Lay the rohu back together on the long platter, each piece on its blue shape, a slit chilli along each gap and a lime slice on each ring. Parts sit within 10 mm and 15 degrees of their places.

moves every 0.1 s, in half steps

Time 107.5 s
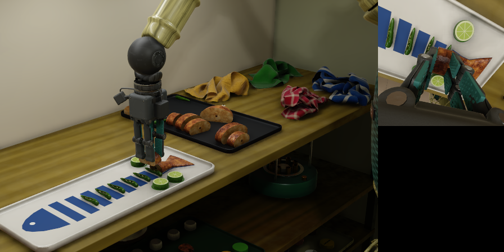C521 R478647588501600500559499581023e544505644

R495508489499522503500e495498478
R499502498e499498494
R500500500500500500500
hold
R500500500
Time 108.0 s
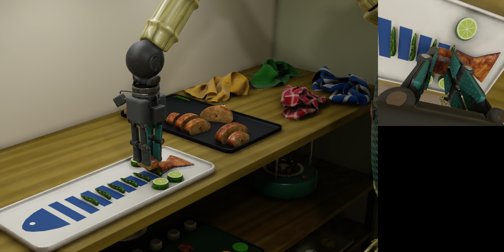C521 R477648587500600500567500575023e543505641

R500512500
R498526501
R498528501
R498520501
R500510500
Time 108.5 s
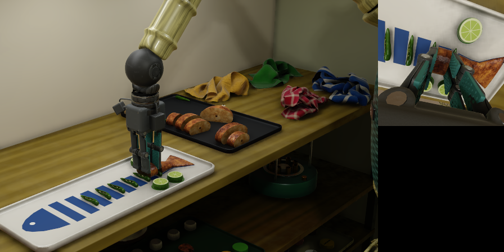C521 R476653587500600500566500575023e541507640

R502506499500498500510
R500502500500498500504
R499496498
R500478500
R502462504500498500500
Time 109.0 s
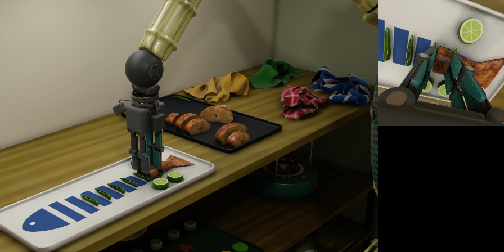C521 R476652587500600500566500575027e541507640

R504460524500486500500e520484539
R509470549500474500500e522492564
R510480566500466500500e524498577
R510486572500462500506
R511490574500462500500
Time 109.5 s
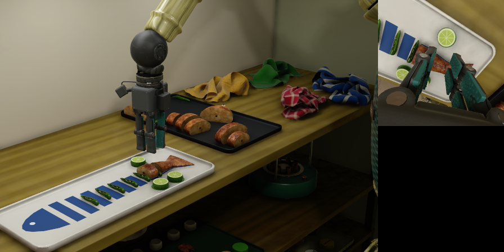C521 R478644601500600500545500589032e548505656

R511494574500462500500
R510494577500462500500e528514582
R509494575500462500500e527518580
R511496574502462499500e529518575
R511496574502462499500
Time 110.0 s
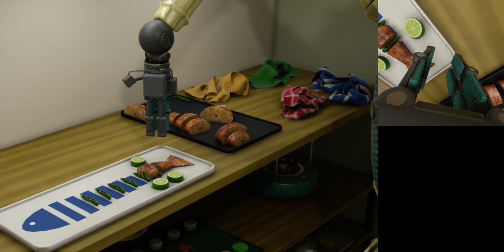C521 R481643622500600500510500600033e556508678

R511498574500462500500
R509498575500462500500
R512498576500462500500e537524569
R511498574500462500500e539526568
R511500574500462500500e539526562
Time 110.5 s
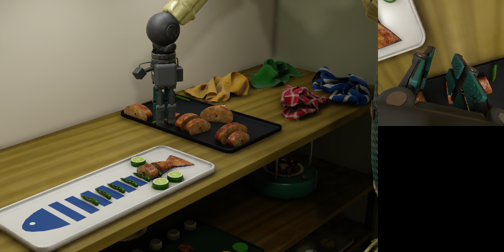C521 R484642642500600499473501596033e566514698

R511500574502462499500e539526557
R511500574503462501500e541526556
R511502574501462502500
R510502577500462500500
R509504575500462500500
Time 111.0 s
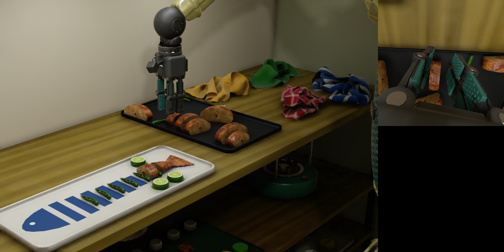C521 R487643663500600499441500580033e578522713

R509504568500462500500e539530544
R511506563502462499500e535530539
R508506547503464501500e524524529
R504506529501468502500
R500504511500482500500
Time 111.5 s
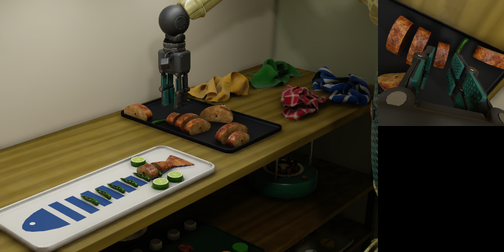C521 R489644678500600499417500555033e586529723

hold
hold
hold
R502514499
R502530499
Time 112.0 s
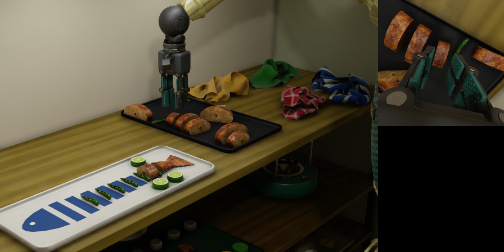C521 R490646679500600500416500554033e586530723

R499538498
R499536498
R499524498
R500514500
R502508499e500508504
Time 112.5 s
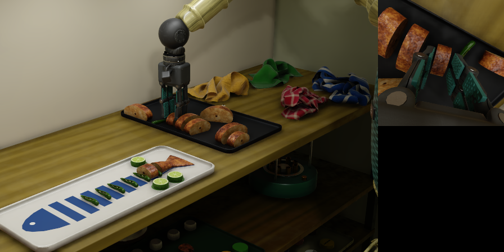C521 R489654679500600500416500554033e582532722

Re502508504
R500502500
R499500498500500500487
hold
hold
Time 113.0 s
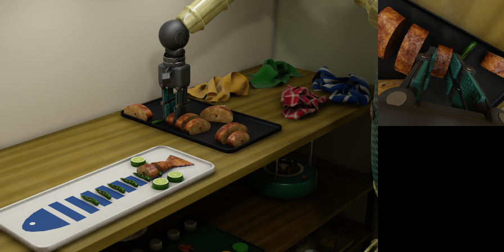C521 R489655679500600500416500554024e582533723

hold
R500496500
R500482500
R502466499
R501452497
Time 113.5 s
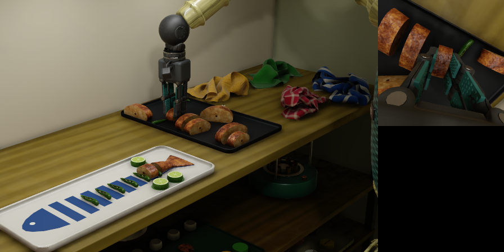C521 R490650679500600500416500554023e584531723

R499448494500502500500e515480500
R494460468500514500500e496478486
R488476440502526499500e472472467
R484488421502534499500e455470454
R484492415500538500500e453470449
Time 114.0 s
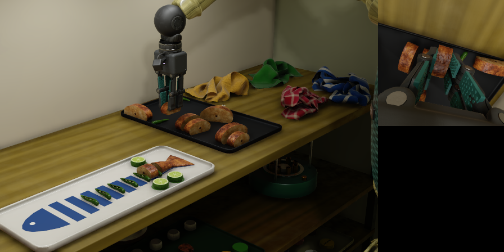C521 R487642665500600500429500570023e580524717

R486494416500538500500e452470447
R485496417500538500500e453474444
R483498418498538501500
R485498417498540501500
R485496419500538500500
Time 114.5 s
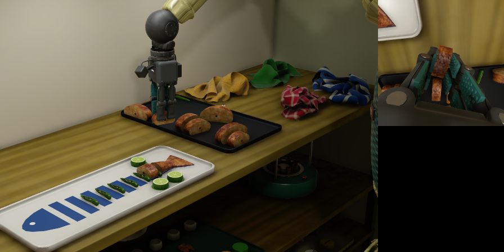C521 R483641643500600500459500591023e567516700

R485498417500538500500e456480436
R483500418499538498500
R484502420499538498500
R485502419498538501500e462482429
R485500417499538503500e464486431
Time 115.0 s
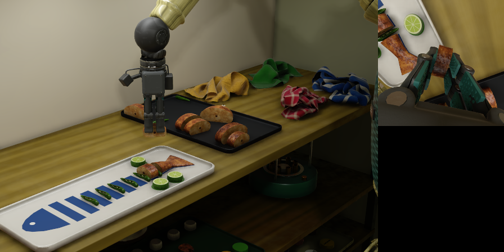C521 R478642620500600500495500600023e555511680

R485502419500538500500e465488428
R485504419500538500500e467490423
R485506417500538500500e468490420
R483504418500538500500e470492419
R485506417500538500500e472494418
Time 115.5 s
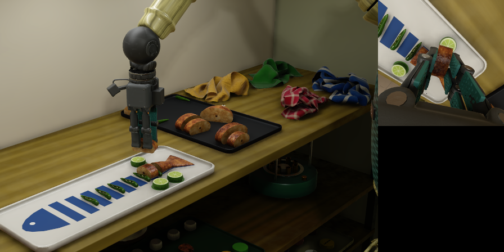C521 R474643599500600500528500596023e546508658

R486510421500538500500e475498421
R487512427498538501500e479500424
R487514436498536501500e481502429
R490516454500534500500e485504443
R494514472501532502500e492502458
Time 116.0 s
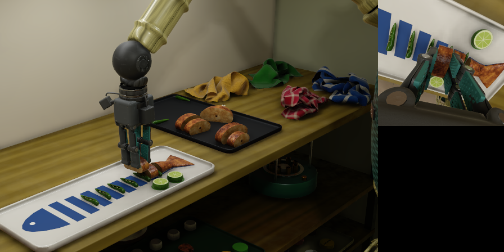C521 R470647580500600500562500579023e540508638

R498508490501520502500e497500479
Re500498496
hold
R500500500
R500502500
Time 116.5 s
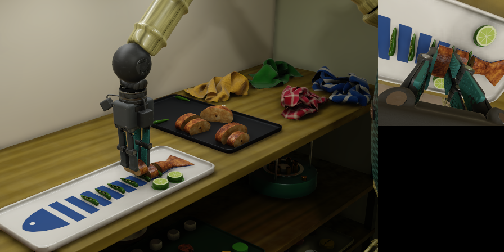C521 R470648580500600500566500575023e540508635

R500512500
R500524500
R498526501
R500520500
R502510499
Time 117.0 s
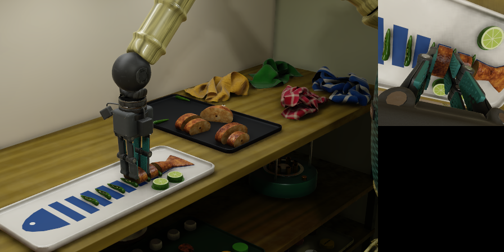C521 R470653580500600500566500575023e538511634

R501504497498500501510
R499502498500500500504
R500498500
R500476500
R502456505
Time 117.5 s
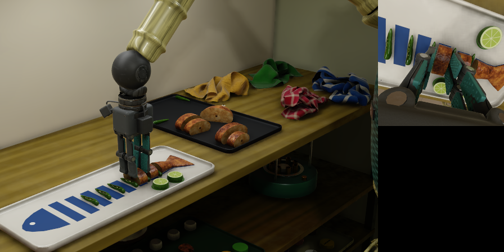C521 R470650580500600500566500575027e538510634

R507462536
R511480569e523484562
R514490595
R517496606497500499496
R518494608
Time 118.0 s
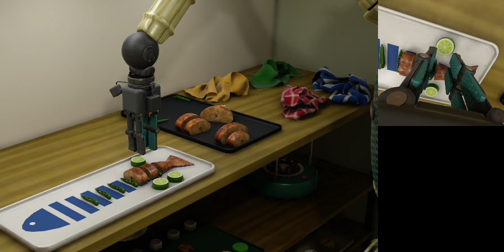C521 R474646602500600499566501575024e545505650

R519496606e532492576
R519498606e534496575
R518500608e535498574
R517498606e536500571
R518498604e537502569
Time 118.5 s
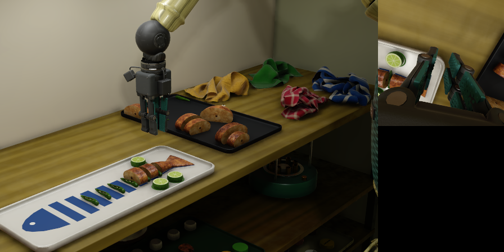C521 R479645632500600499566501575023e555504671

R518498604e538504566
R517500606e541506567
R517500606e542508564
R518500608e544510564
R517500606e545512561
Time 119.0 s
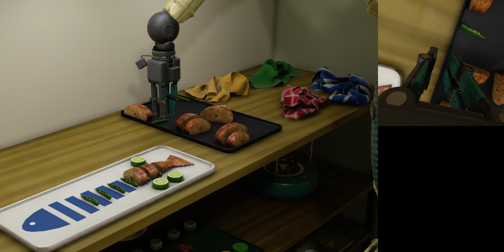C521 R484645662500600499566501575023e567506690

R519502606e544514559
R516500605e543516557
R516500605e544516555
R519502606e543520553
R519504606e543522551
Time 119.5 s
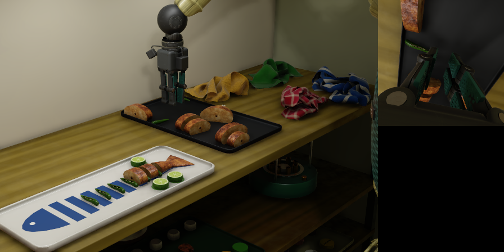C521 R489646692500600499566501575023e580511707

R519504606e541524547
R516504605e540526546
R516504605e539526542
R517506602e535528539
R514506590
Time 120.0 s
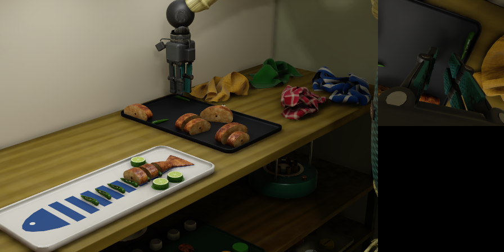C521 R493647721500600499566500575023e591519720

R512508576
R510508551
R506506528
R503502512
hold
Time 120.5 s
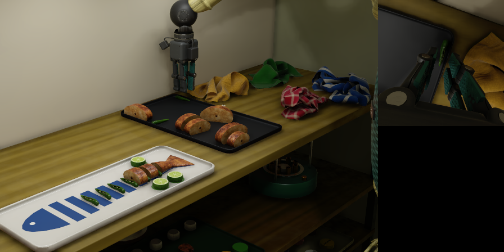C521 R495649731500600500566500575023e594523724

hold
R499498498
hold
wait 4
R498502496505498496492
R498504496511498491500
